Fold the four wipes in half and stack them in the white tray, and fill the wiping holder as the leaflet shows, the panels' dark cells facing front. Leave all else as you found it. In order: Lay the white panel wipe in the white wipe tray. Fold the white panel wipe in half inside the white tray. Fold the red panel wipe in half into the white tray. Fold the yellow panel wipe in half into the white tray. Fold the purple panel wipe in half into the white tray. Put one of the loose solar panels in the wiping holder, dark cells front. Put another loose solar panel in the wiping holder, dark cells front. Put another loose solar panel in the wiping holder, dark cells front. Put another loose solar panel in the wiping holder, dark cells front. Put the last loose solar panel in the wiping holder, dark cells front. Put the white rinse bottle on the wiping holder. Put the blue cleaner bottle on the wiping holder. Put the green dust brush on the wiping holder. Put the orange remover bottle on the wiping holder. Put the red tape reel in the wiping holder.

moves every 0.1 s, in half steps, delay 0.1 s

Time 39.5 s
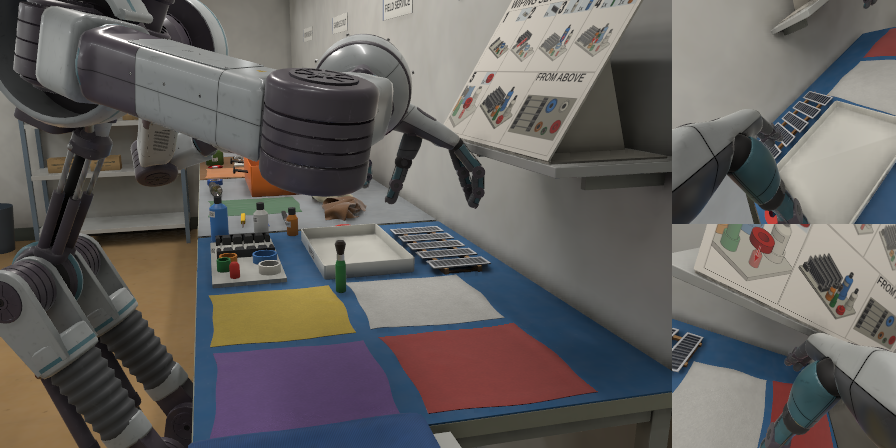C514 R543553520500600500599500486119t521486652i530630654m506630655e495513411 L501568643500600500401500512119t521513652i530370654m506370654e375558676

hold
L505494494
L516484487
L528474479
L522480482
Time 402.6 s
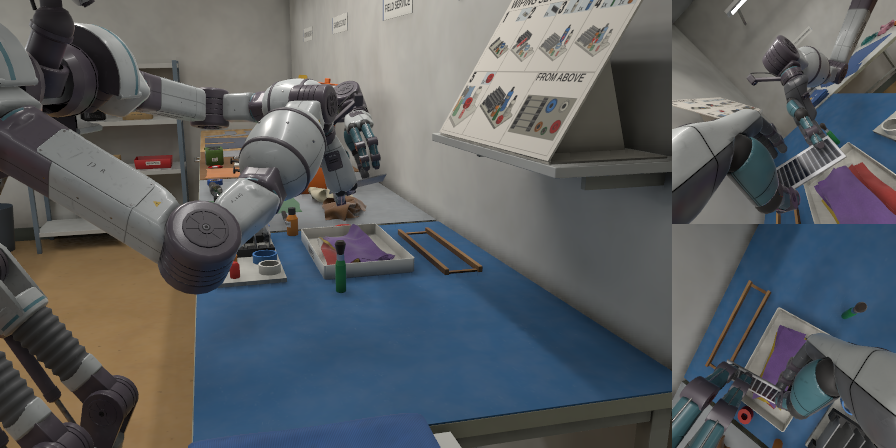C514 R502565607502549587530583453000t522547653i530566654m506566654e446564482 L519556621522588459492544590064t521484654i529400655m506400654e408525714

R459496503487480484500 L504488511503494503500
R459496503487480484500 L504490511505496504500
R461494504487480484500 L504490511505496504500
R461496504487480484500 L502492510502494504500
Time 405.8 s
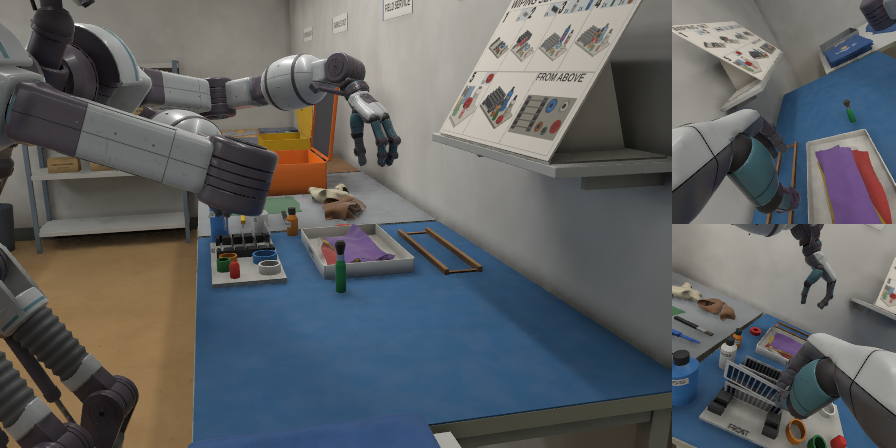C514 R431578612513597519597484519000t522547653i530566654m506566654e459540499 L524551627507599493442510581064t521484654i529400655m506400654e413518713

R489524501497494495500e489530504 L502504494505492507500
R499526502e487536494 L503502497505492504500
R504524501e484538487 L503502497505492504500
R504524501e483538486 L501502496505492504500
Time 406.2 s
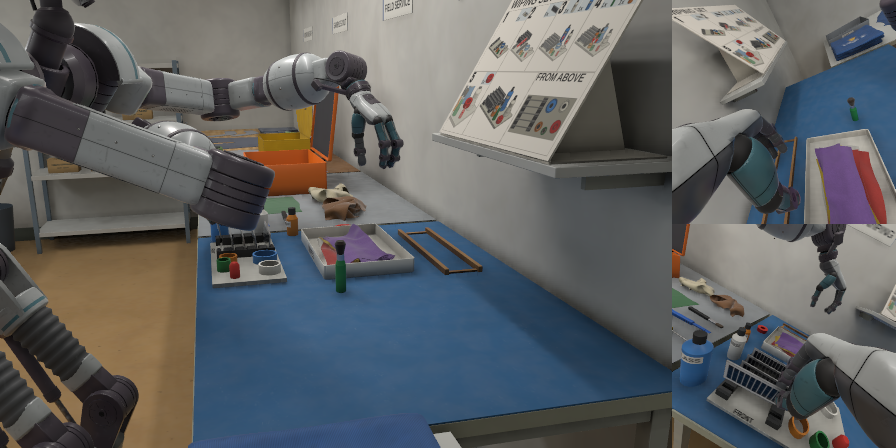C514 R429584612516597517595480525000t522547653i530566654m506566654e456548500 L524552627503600497436504577064t521484654i529400655m506400654e416519711

R503520500e484534487 L501502496505494504500
R503514500e485530490 L500502497505496504500
R502508501e491520495
R500504500501500498500 L500500500500498500500
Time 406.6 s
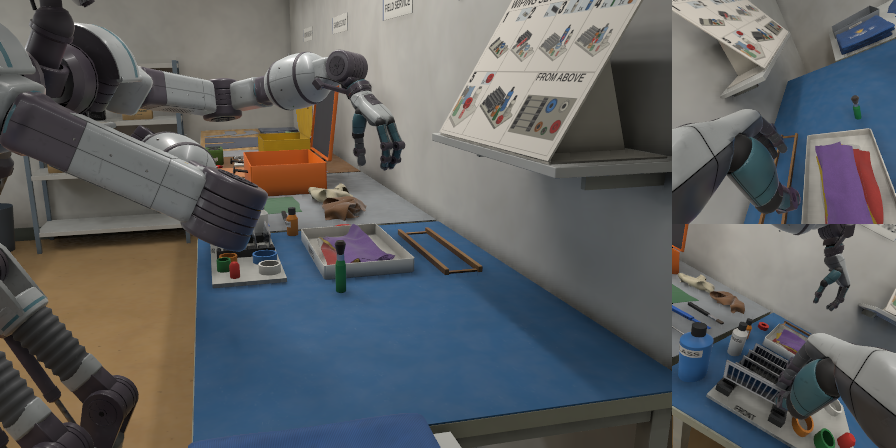C514 R429587612516597517595481525000t522547653i530566654m506566654e453553498 L524552626500600500433500574064t521484654i529400655m506400654e417519710

R500500500
hold
hold
hold
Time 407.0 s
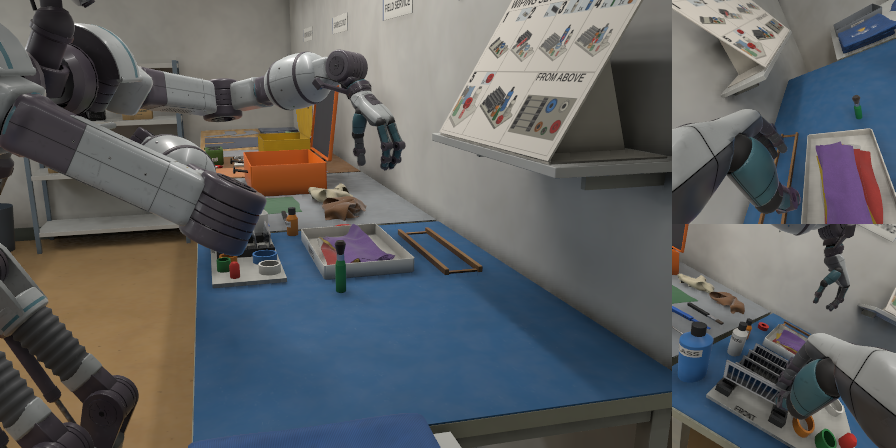C514 R429587612516597517595480525000t522547653i530566654m506566654e453554498 L524552626500600500432500574064t521484654i529400655m506400654e417519710

R500502500e493514499
R500502500499502502500e486526499
R500504500497504503500e482534501
R501506498499506504500e480534502
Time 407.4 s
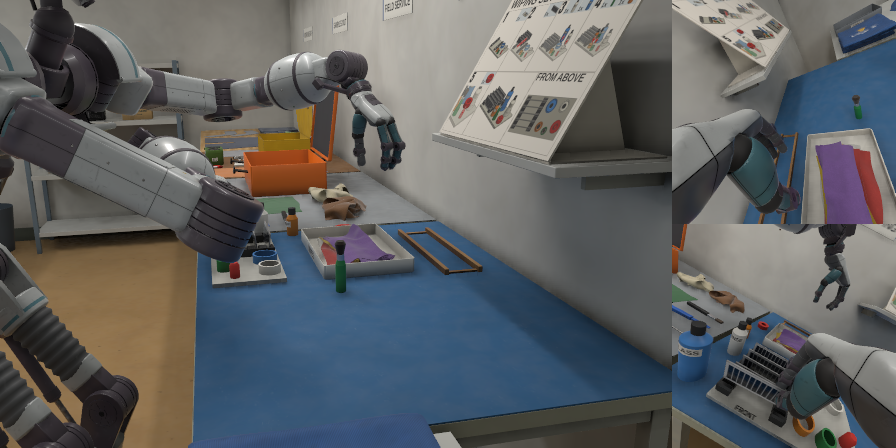C514 R429588612516597516595481524000t522547653i530566654m506566654e451557498 L524552626500600500432500574064t521484654i529400655m506400654e417519710

Re480534499
R500504500499504502500e482532501
R500504500e482528501
R500504500e483528496
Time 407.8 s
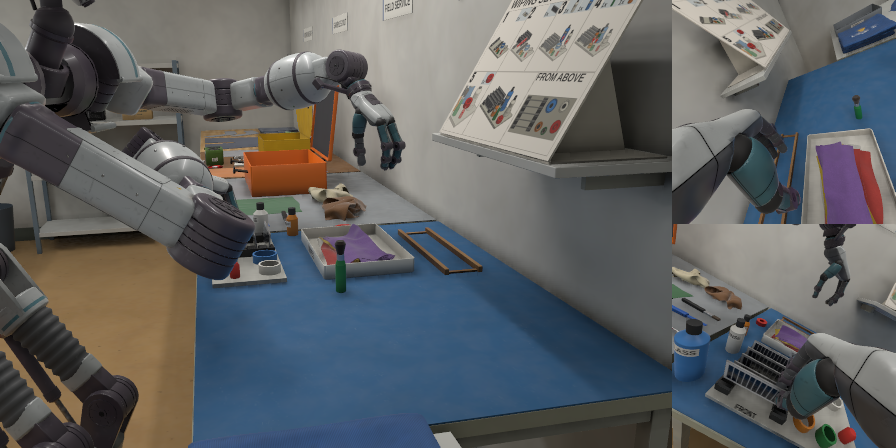C514 R429589612514598515596483521000t522547653i530566654m506566654e446566498 L524552626500600500432500574064t521484654i529400655m506400654e417519710

R500506500e481528495
R500508500e483528496
R500508500e481528495
R500508500e481526495
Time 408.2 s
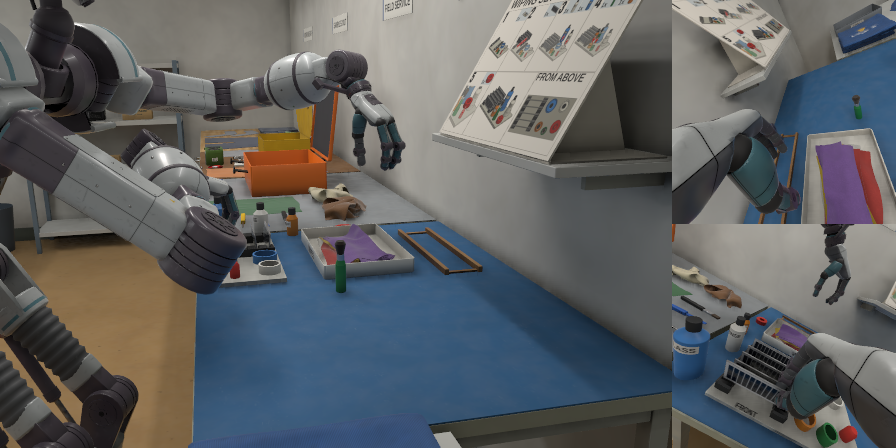C514 R429591612514598515596483521000t522547653i530566654m506566654e442571497 L524552626500600500432500574064t521484654i529400655m506400654e417519710

R500508500
R500508500
R500506500
R500504500
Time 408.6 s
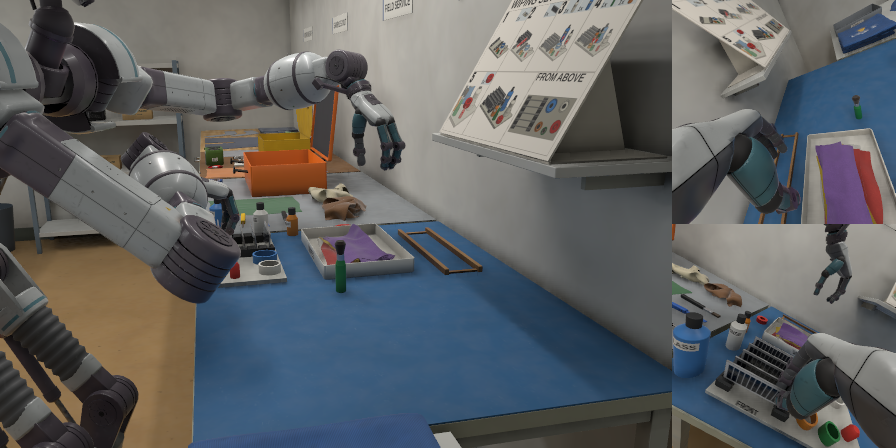C514 R429592612514598515596483521000t522547653i530566654m506566654e441573497 L524552626500600500432500574064t521484654i529400655m506400654e417519710

hold
R500502500
hold
R500500500
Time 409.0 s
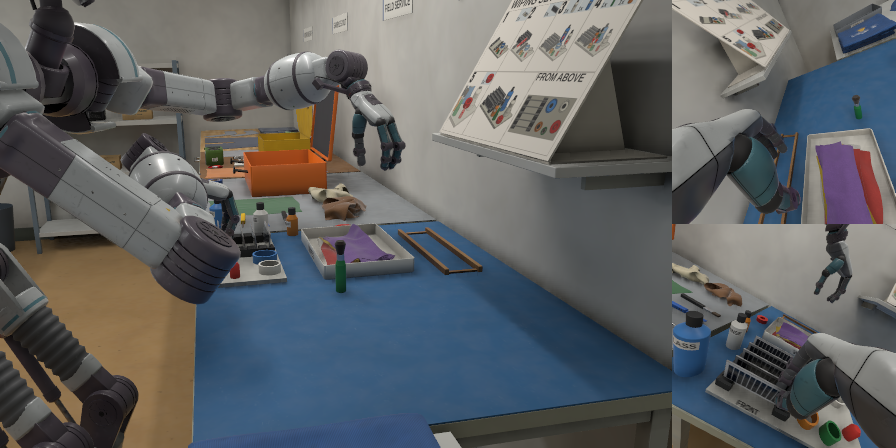C514 R429593612514598515596483521000t522547653i530566654m506566654e440574496 L524552626500600500432500574064t521484654i529400655m506400654e417519710

Rt500494500i500499500m500499500
Rt501495499i500499500m500499500
Rt502497499i500500499m500500499
Rt502495499m500501500
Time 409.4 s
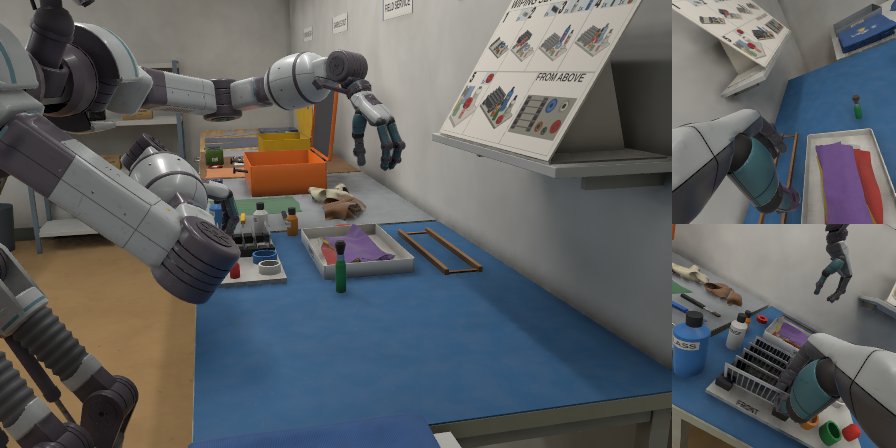C514 R429592612514598515596483521002t523543652i530565654m506565654e440574496 L524552626500600500432500574064t521484654i529400655m506400654e417519710

Rt501492500
Rt498489501i500500501
Rt497494501
Rt497498500
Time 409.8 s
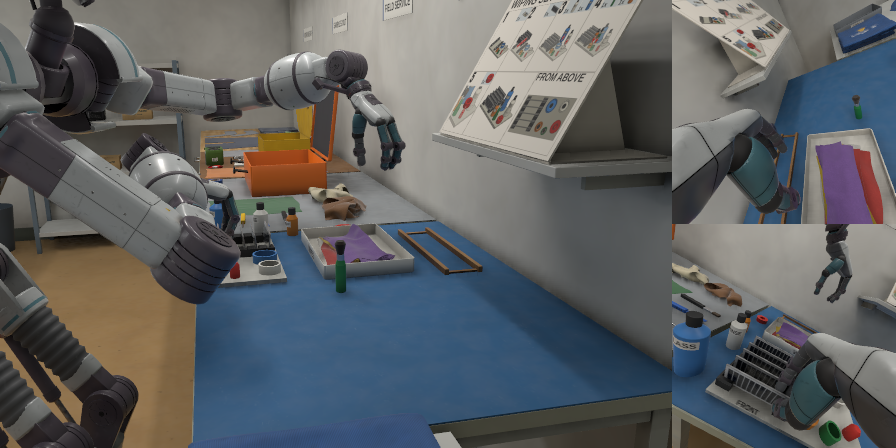C514 R429592612514598515596483521013t522533653i530566655m506566654e440574496 L524552626500600500432500574064t521484654i529400655m506400654e417519710

hold
hold
R500498500t500501500
R500494500
R500490500
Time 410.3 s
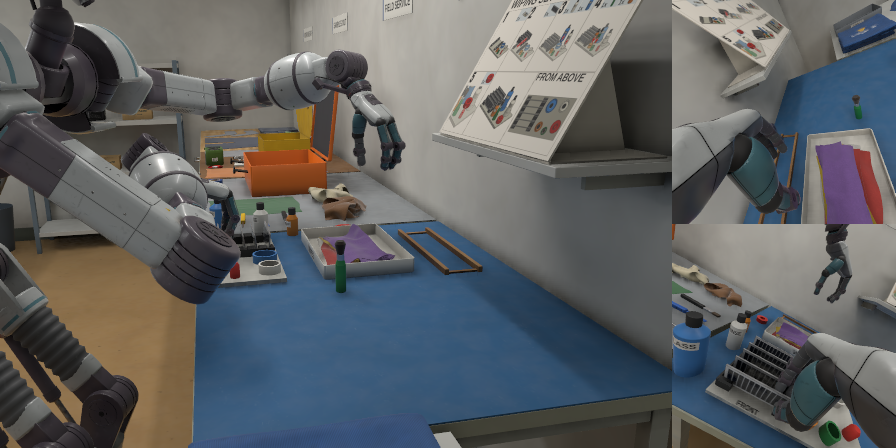C514 R429592612514598515596483521012t520534652i530566655m506566654e440574496 L524552626500600500432500574064t521484654i529400655m506400654e417519710

R500486500
R502482501500498500500
R502478501500496500500t500499501
R502472501500494500500e497506500
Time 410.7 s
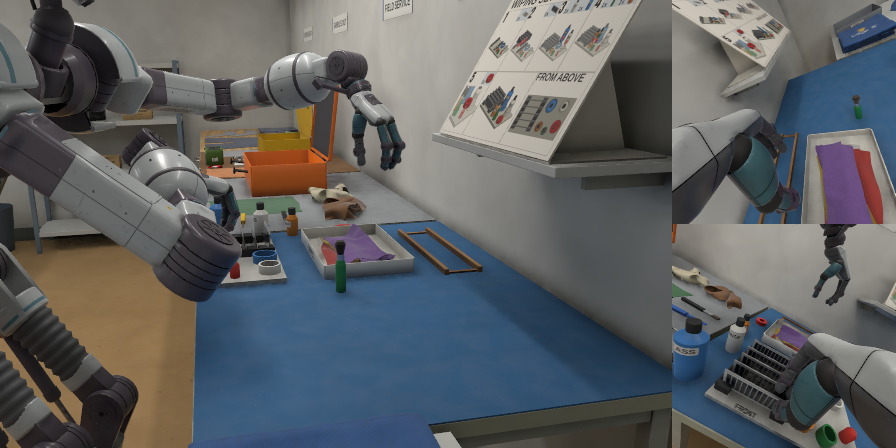C514 R430588612514598515596483522011t520534653i530565655m506566654e441573497 L524552626500600500432500574064t521484654i529400655m506400654e417519710

R502470501500494500500e486520501
R500474500500494500500t500499500e489516501
R500482500e499502502
R503490500
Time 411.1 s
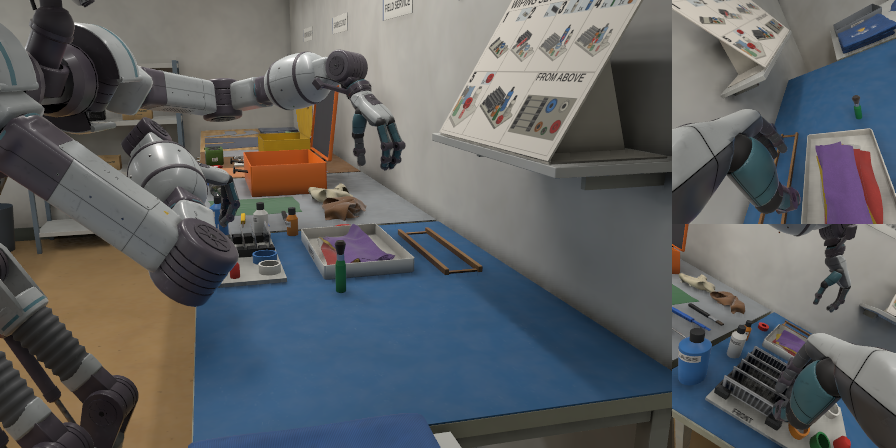C514 R430583612513598515595483526013t520533653i530565655m506566654e439575498 L524552626500600500432500574064t521484654i529400655m506400654e417519710

hold
R500500500
hold
Rt501509500i500509500m500509500
R504496498500498500500t501505500i500514500m500512500
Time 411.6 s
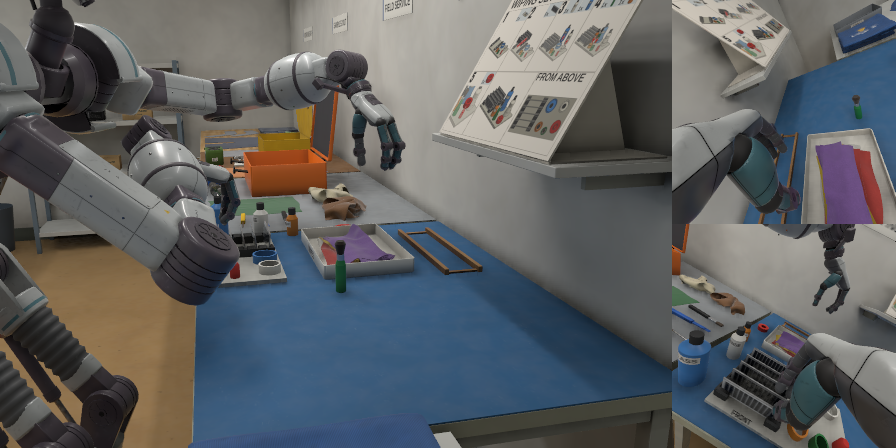C514 R430582612513598515595483526013t520532653i530565655m506566654e440575498 L524552626500600500432500574064t521484654i529400655m506400654e417519710

R508492496500496500500t501500500i500514500m500514500
R515488494500496500500t500493500i500512500m500512500
R519484492500494500500t500490500i500511500m500511500
R529482483497490500500t500489500i500511500m500511500
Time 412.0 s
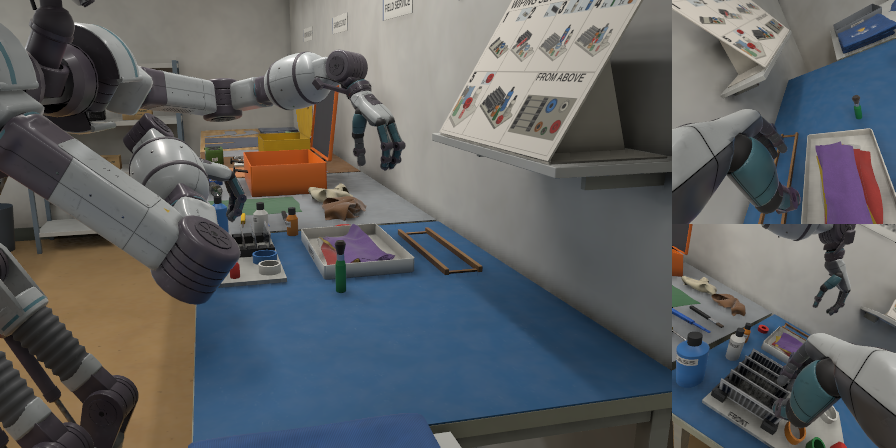C514 R431581611513598515595483528026t521534653i530581655m506582654e441573496 L524552626500600500432500574064t521484654i529400655m506400654e417519710

R540482470496486502500t500492500i500508500m500508500e517470444
R553482460496480502500t500495500e517462419
R560482451496476502500e511458401
R567482446496476502500e505456396
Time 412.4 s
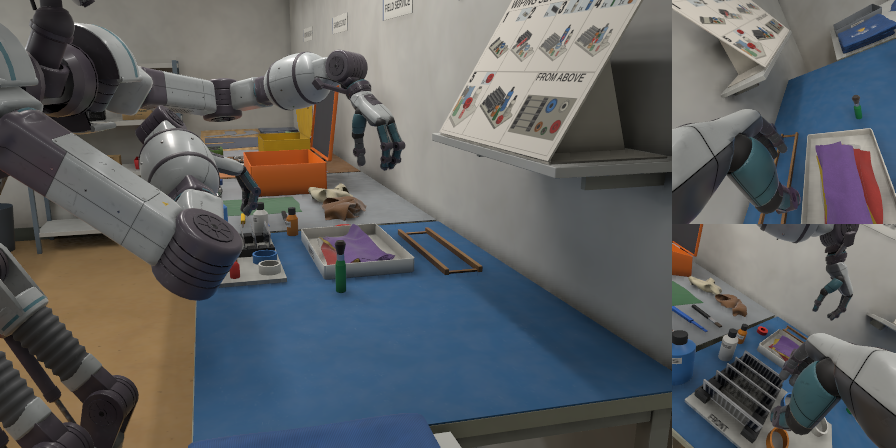C514 R441577605511599514590485540049t521524653i530593655m506593654e444565480 L524552626500600500432500574064t521484654i529400655m506400654e417519710

R567480446497476500500e501456398
R567482446497476500500e497454402
R566482448496476502500
R567482446496476502500 L500500500
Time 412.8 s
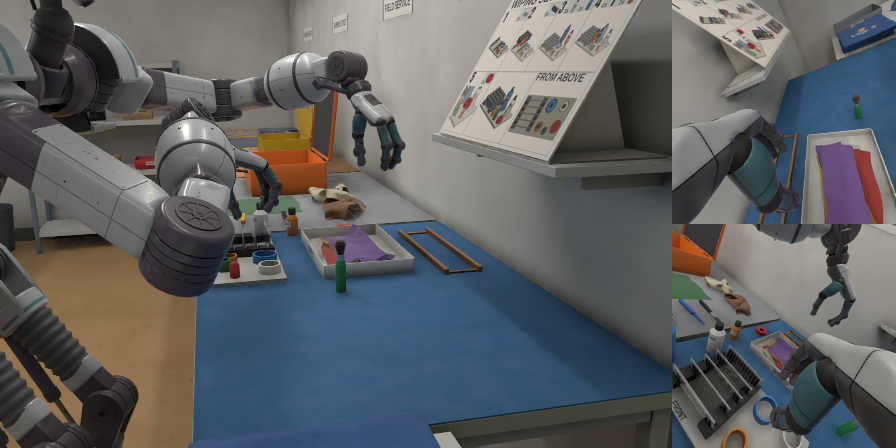C514 R453573595508599512583487554049t521523653i530593655m506593654e445558464 L524552626500600500432500574064t521484654i529400655m506400654e417519710

R567482446496476502500
R564484449496476502500
R563490451496476502500e488456439
R559494453496478502500e487460446
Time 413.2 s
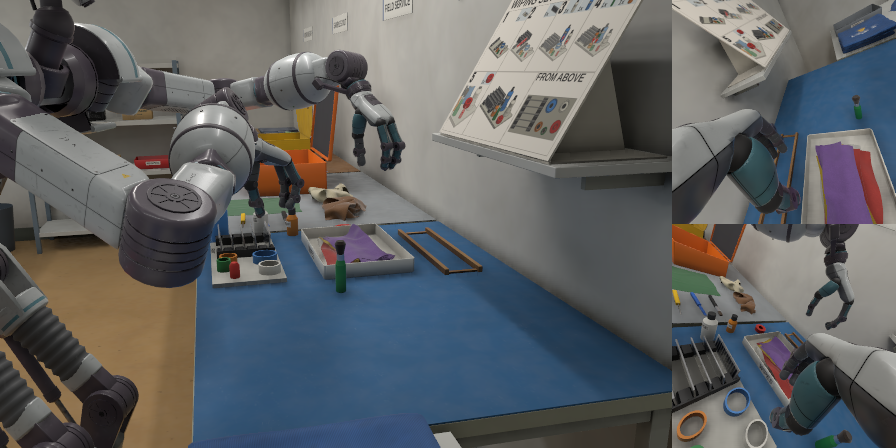C514 R466570583505599509572490569049t521523653i530593655m506593654e442548449 L524552626500600500432500574064t521484654i529400655m506400654e417519711

R556500456496480502500e487468453
R555500457497480500500e487472462
R555502454496480502500
R555500454496480502500
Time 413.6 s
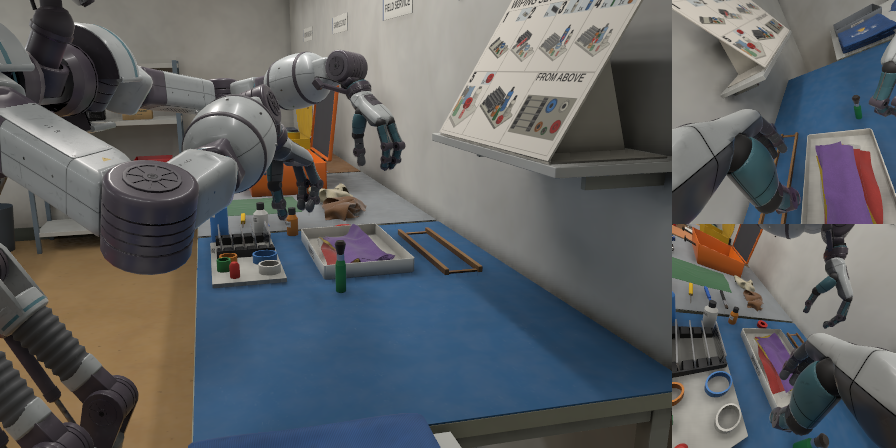C514 R479569574503600506560493580049t521523653i530593655m506593654e440541439 L524552626500600500432500574064t521484654i529400655m506400654e417519710

R555500457496480502500
R555500457497480500500
R555500457497480500500
R554500456496480502500
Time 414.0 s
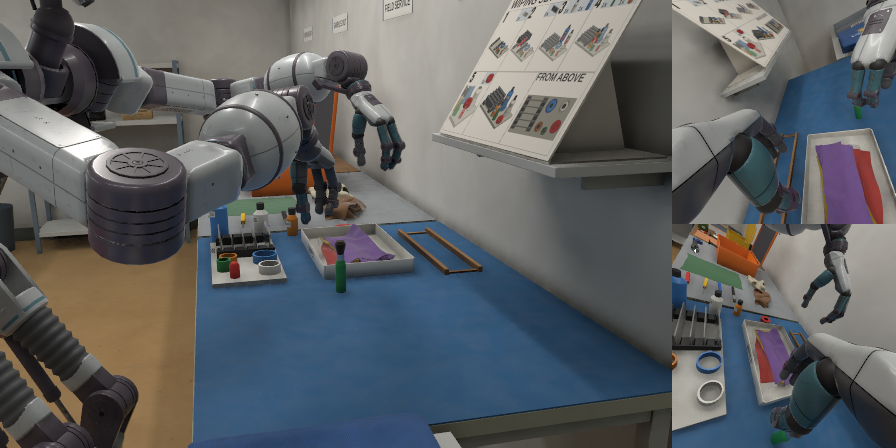C514 R491569563501600503545496589049t521523653i530593655m506593654e438535433 L524552626500600500432500574064t521484654i529400655m506400654e417519710

R552502458496482502500
R543502466497484500500e504484498
R530500475497488500500
R516498487
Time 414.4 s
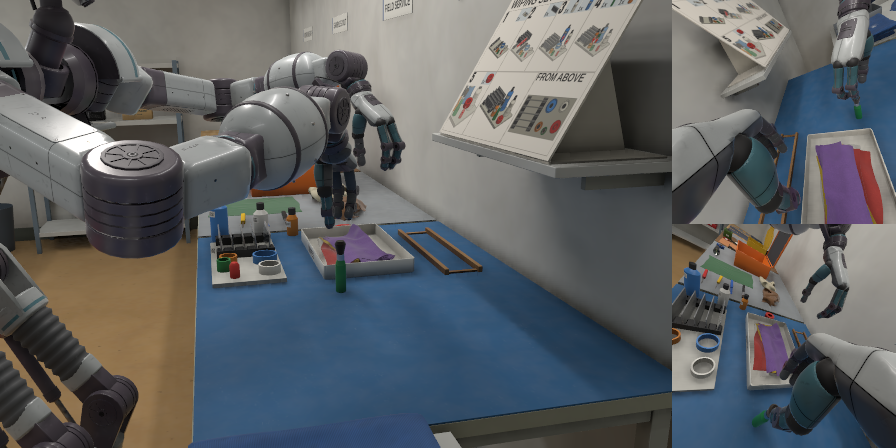C514 R500570555500600501534499594049t521523653i530593655m506593654e439533433 L524552626500600500432500574064t521484654i529400655m506400654e417519710

R507500495
hold
hold
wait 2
R504500498 B498500501
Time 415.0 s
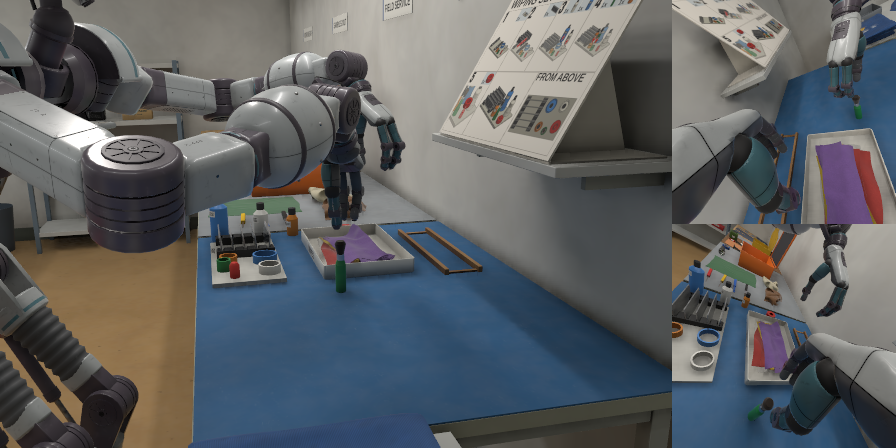C514 R503569554500600501532499595049t521523653i530593655m506593654e439532433 L524552626500600500432500574064t521484654i529400655m506400654e417519710

R507500495 B497499502
R508500493 B496499503
R509498492500502500500 B495499504
R513500490 B493498504
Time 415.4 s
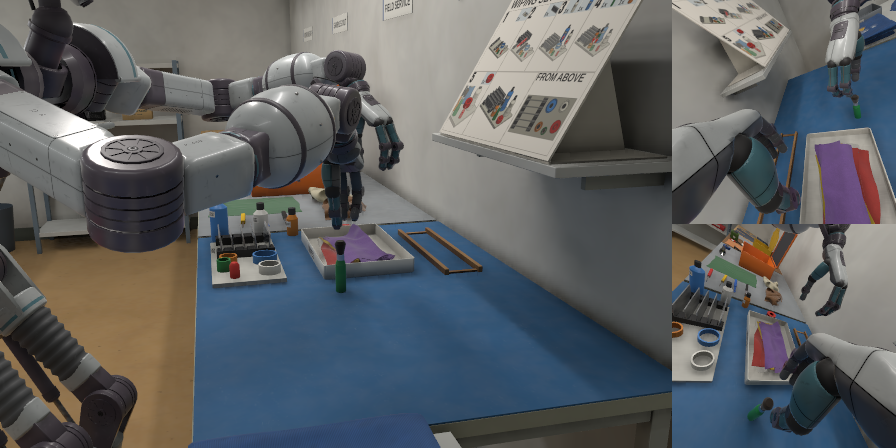C514 R503569554500600501532499595049t521523653i530593655m506593654e438532433 L522552627500600500432500573064t521484654i529400655m506400654e414519711

R516500490498502499500 B492498505
R517500488498504499500 B492498506
R519498487 B491497507
R521500486500502500500 B489497507
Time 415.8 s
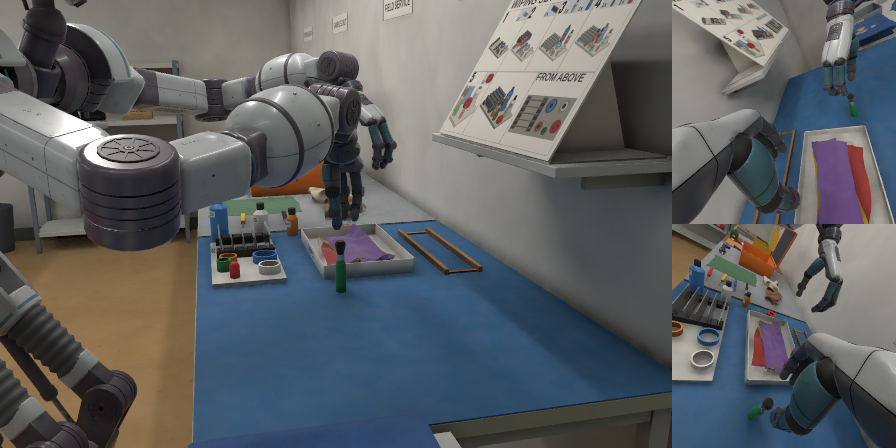C514 R503569554500600500532500595049t521523653i530593655m506593654e437532435 L518552630500600500431500572064t521484654i529400655m506400654e408519712

R524500483500504500500 B488497508
R524500480 B488497508
R526500480500504500500 B487496509
R529502480500504500500 B486496510
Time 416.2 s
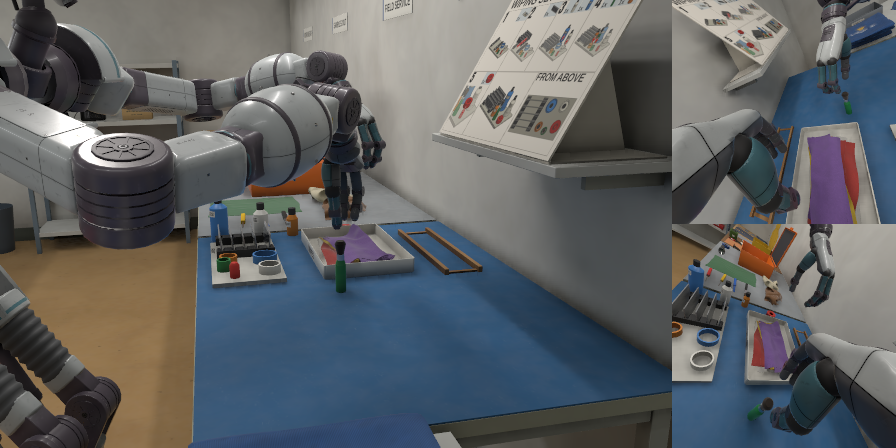C514 R503569553500600500532500595049t521523653i530593655m506593654e434532436 L511552634500600500429500571064t521484654i529400655m506400654e399519713

R529500480500504500500 B486496510
R529498480500504500500 B485496510
R530500478500504500500e501490496 B484496511
R532500477498504499500 B484496512
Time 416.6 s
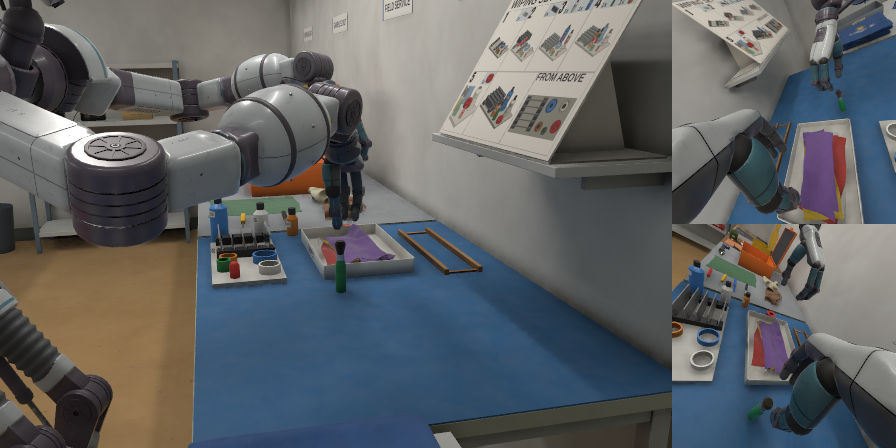C514 R503569554499600500532500595049t521523653i530593655m506593654e431531439 L502552638500600500427500568064t521484654i529400655m506400654e387519714

R533498475500504497500 B484496511
R534500476500506500500 B483496511
R536502475500506500500 B483495511
R534500476500504500500 B483495512
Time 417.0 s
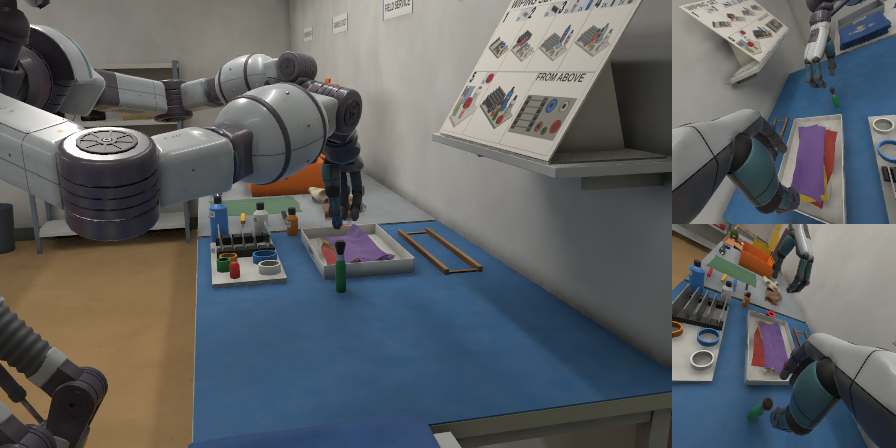C514 R503569554500600500532500595049t521523653i530593655m506593654e428530441 L492552643500600500425500566064t521484654i529400655m506400654e375519715

R533500475500504500500 B483495512
R534500476500504500500 B483496512
R534500476500506497500 B484496511
R533500478 B484496511
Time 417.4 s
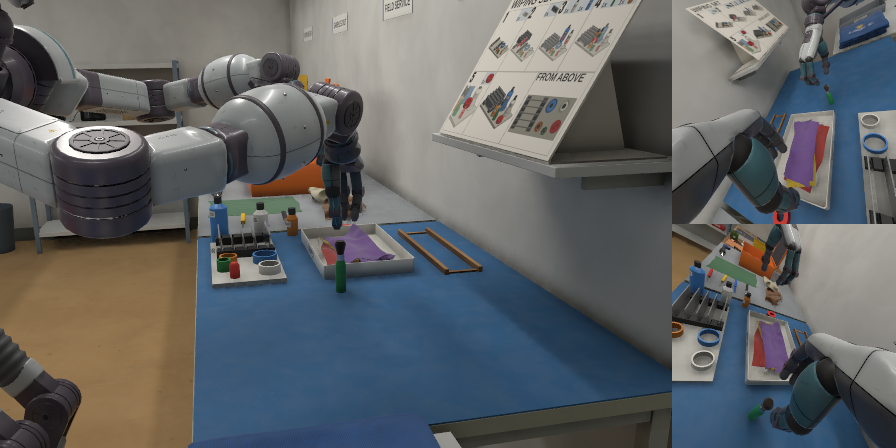C514 R503569554500600500532500595049t521523653i530593655m506593654e425530444 L481552648500600500423500563064t521484654i529400655m506400654e362519716

R533500475500504500500 B484496511
R532500477500504500500 B484496511
R530500478500506500500e503490500 B485496511
R529500480 B486496510
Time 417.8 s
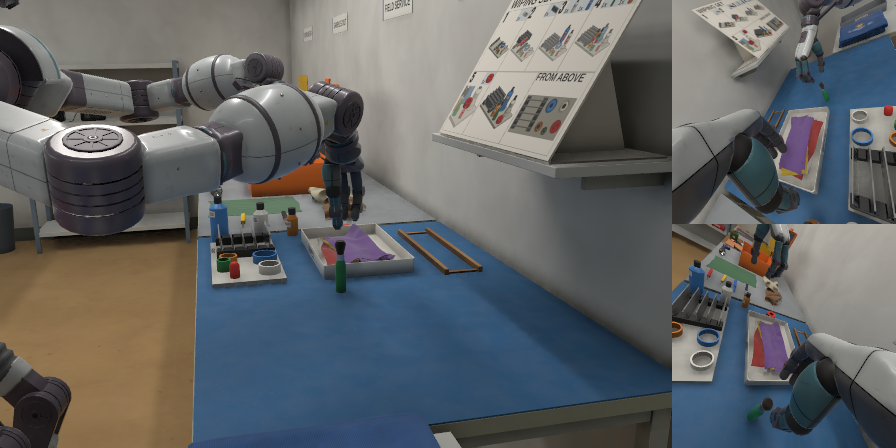C514 R503569554500600501532500595049t521523653i530593655m506593654e423530446 L473552651500600500421500561064t521484654i529400655m506400654e353519716

R529500480498504499500 B486496510
R528502481498504499500 B486496509
R524500483500504500500 B487496509
R524498483 B489497508
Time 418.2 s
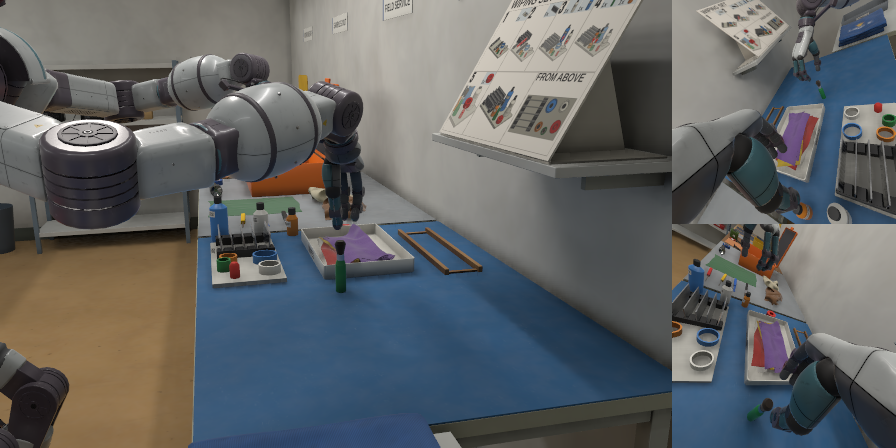C514 R503570554500600500532500595049t521523653i530593655m506593654e420529449 L462552655500600500419500558064t521484654i529400655m506400654e339519716

R523500485500502500500 B490498507
R521502486498504499500 B490498506
R519502489 B491498506
R516498490501502498500 B492498506
